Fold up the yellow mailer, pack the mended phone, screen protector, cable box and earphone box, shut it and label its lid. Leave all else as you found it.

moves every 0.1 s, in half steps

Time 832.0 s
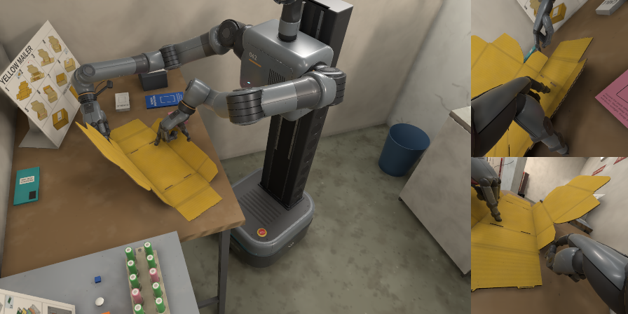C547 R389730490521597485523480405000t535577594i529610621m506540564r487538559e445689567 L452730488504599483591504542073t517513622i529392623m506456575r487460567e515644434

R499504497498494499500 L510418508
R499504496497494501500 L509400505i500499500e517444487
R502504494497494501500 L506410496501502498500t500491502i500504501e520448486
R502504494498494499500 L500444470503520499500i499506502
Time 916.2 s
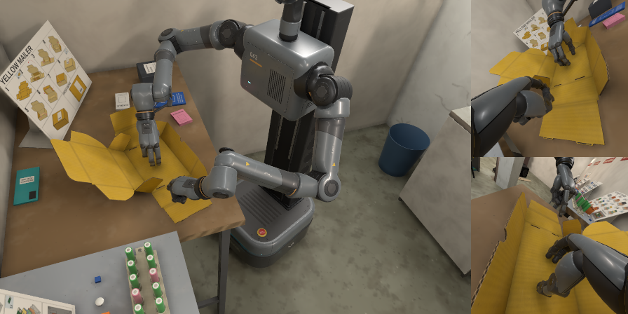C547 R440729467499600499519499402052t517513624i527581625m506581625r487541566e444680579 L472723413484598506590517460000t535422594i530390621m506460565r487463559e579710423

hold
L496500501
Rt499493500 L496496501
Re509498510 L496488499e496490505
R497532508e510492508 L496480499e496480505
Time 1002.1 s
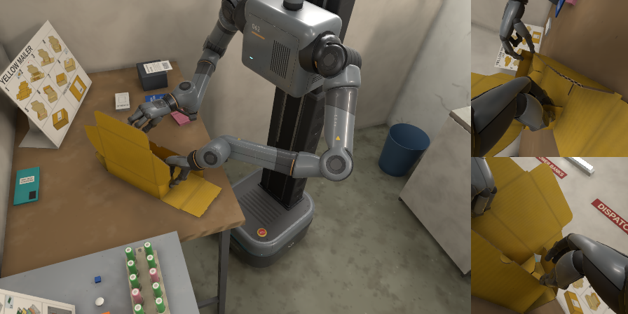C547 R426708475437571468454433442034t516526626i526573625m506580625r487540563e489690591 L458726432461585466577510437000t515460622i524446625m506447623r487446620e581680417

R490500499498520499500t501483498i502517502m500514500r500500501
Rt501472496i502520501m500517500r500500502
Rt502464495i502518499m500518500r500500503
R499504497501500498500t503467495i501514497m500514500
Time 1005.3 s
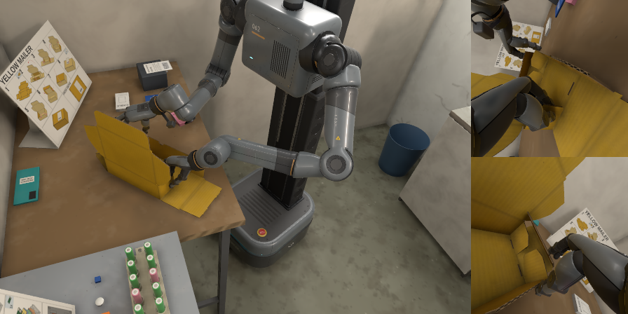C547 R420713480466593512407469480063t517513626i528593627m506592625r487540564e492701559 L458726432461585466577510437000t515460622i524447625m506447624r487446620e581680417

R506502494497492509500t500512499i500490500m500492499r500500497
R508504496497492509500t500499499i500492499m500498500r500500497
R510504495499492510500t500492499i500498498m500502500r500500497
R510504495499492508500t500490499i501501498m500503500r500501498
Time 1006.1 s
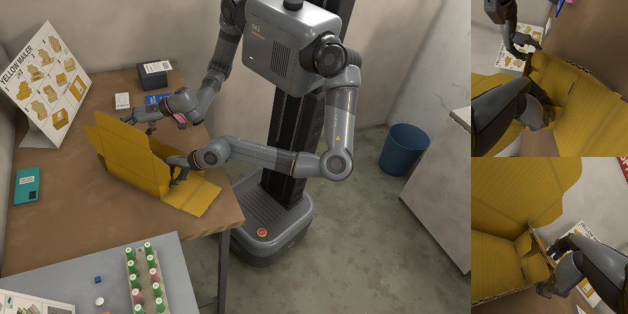C547 R423713479452588504415455471062t516510624i527589625m506589625r487541561e494700567 L458726432461585466577510437000t515460622i524447625m506447624r487446620e581680417

R506502494497492508500t501507500i500495500m500495500
R506502494497492508500t501508499i500494500m500495499
R504502493497490508500t501508499i500493500m500495499r500501499
R504502495499490508500t501508499i499492500m500494500
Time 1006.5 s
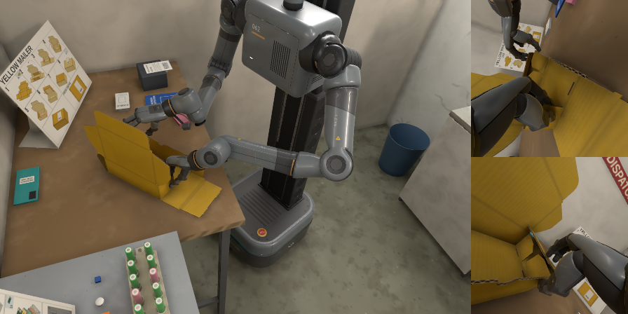C547 R424713478447585499420450466049t517517623i527584625m506582624r487541561e494699571 L458726432461585466577510437000t515460622i524447625m506447624r487446620e581680417

R506504496498490506500t500507499i499492499m500494500
R508504494499488508500t500504499
R506504494501486511500i500495500m500497500
R506506494502484511500t501503500i500496500m500497500
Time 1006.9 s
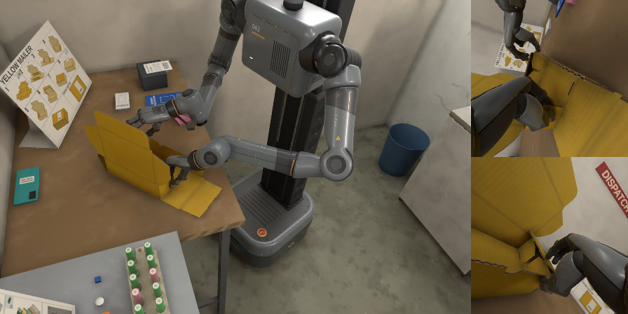C547 R426713477441581494428444459039t516521623i526578625m506577624r487542561e493698576 L458726432461585466577510437000t515460622i524447625m506447624r487446620e581680417

R506506494502484511500
R508506494505482510500t501504500i500497500m500497500
R506506494507480511500t501504500i500496500e478484526
R506506494511478510500m500498500r500499501e474480527
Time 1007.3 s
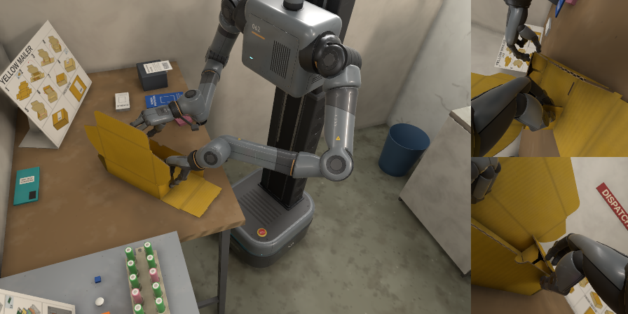C547 R428713476436576489438441449034t516524623i526575625m506574624r487542561e490695582 L458726432460585466577510437000t515460622i524447625m506447624r487446620e581680417

R504506493515476507500t501504500i500496500m500498500
R504506493516474503500m500497500r500500499 Lt504477490i498522489m500506497
R503506492516476503500t500504500i500496500r500501498
R500504494512486502500t500503500m500498500
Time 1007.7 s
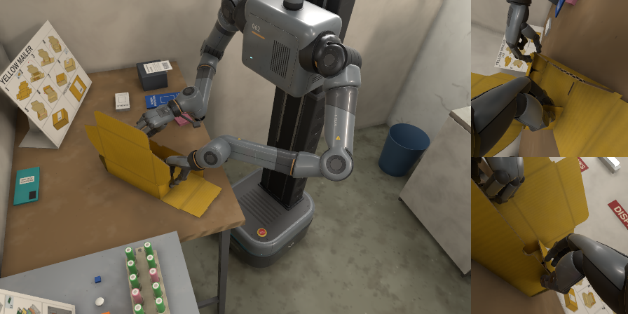C547 R429714475435575486451445432029t516526623i526572625m506571624r487541560e485691587 L458726432461585466577510437000t515460622i524447625m506447624r487446620e581679417

Rt500501500
R498502499t501501500m500498500r500500501
Rt501502500i500498500
R496502499499500497500t500501500i500499500m500499500 L503520499
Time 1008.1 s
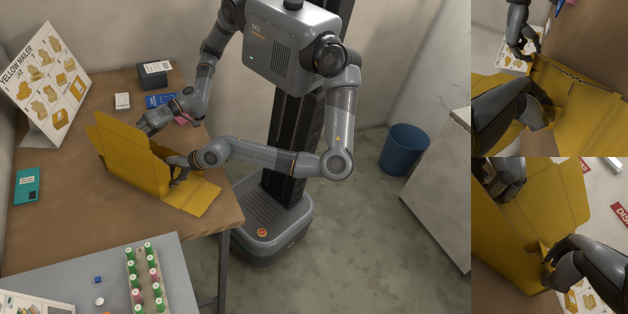C547 R429714475435575487453446430026t516527623i526570625m506569624r487542560e484690587 L458726432461585466577510437000t515460622i524447625m506447624r487446620e582679417

R496502501497498490500m500501500r500500499 L503514497
R497502503495496484500t500499500i500501500m500502500 L503508497
R497500503494496479500t500498500i500502500m500503500 L501502496
R497498503494494479500t500497500i500503500m500503500 L501498498
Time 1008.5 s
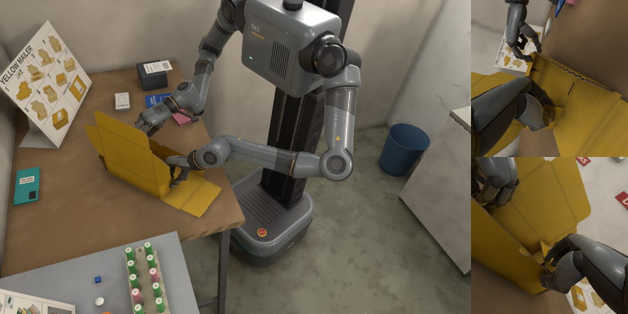C547 R429715475444581483449449431028t516526623i526572625m506571624r487542559e484689589 L458726432462586466577510437000t515460622i524447625m506447624r487446621e582679416

R497498503494492481500t500497500
R495500503492492480500i500502500m500501500
R495500503490492480500
R495500503490490480500m500499500
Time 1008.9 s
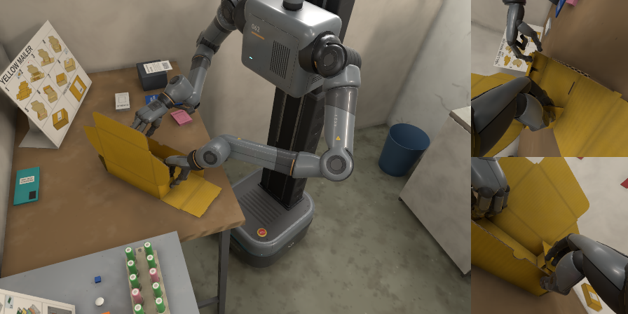C547 R429714476460587473446453430034t515523623i526574625m506573624r487542559e481685593 L458725432462586466577509437000t515460622i524447624m506447624r487446621e581679416

R495502503488488479500
R497502503486486480500t501500500i500499500
R499502504491484489500
R501504503501480498500
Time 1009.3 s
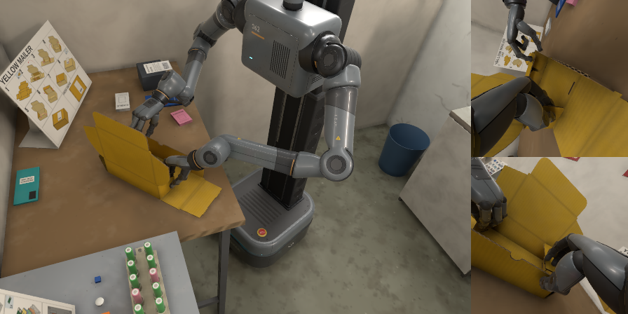C547 R429714476473589463449454427034t516523623i526574625m506572624r487542559e478680598 L458725432462586466577509437000t515460622i524447624m506447624r487446621e581679416

R504506501508476503500
R504506499512472502500t500501500
R504504499514470503500
R503504499516470503500
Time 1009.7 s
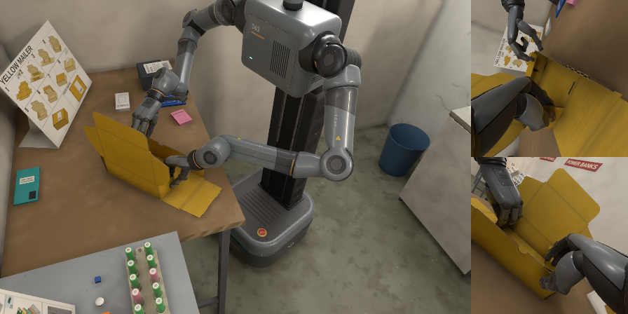C547 R430715476478591466467460414033t516523623i526574625m506572624r487542559e467669600 L458725432462586466577509437000t515460622i524447624m506447624r487446621e581679416

R503504497518472504500
R505504497521472505500
R505504497521472505500
R501504498520476505500
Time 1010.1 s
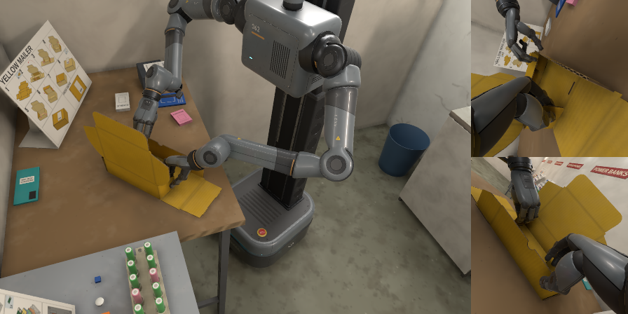C547 R431716476480595476488473405032t516524623i526574625m506572624r487542559e454653596 L458725432462586466577509437000t515460622i524447624m506447624r487446621e581679416

R500502500512486502500 L500506500
L500512500
L500518500
R498502499501500498500m500500501 L500522500
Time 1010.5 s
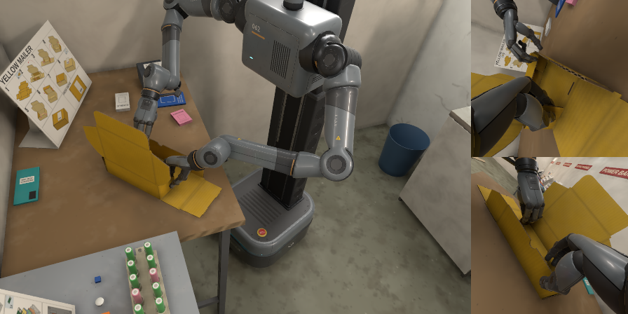C547 R431716476480595478492476403033t516524623i526574625m506572624r487542559e451648594 L458726432461586466577510437000t515460622i524447624m506447624r487446620e581679416

L503522499
hold
hold
R497498501480498497500t499499500i500501500m500501500
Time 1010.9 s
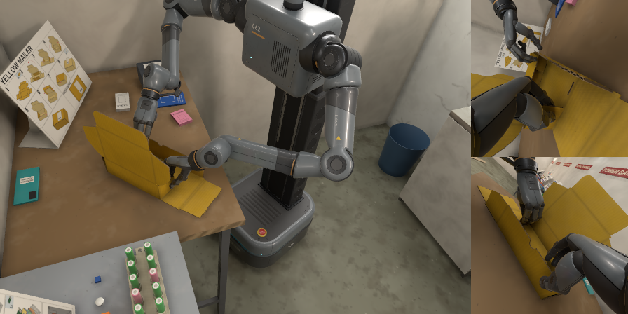C547 R431715476480595476492474404033t516524623i526574625m506572625r487542559e450648594 L458726432461585466577510437000t515460622i524447624m506447624r487446620e582679417

R496494505461494495500m500502500
R494492511454494493500t500495500i500503500m500504500r500499503 Lt506474488i499516492m500507496r500503499
R490492511455496489500t501496500i500501500m500502500r500499505
R487494508464502488500t501492500i500505500m500506500r500499505
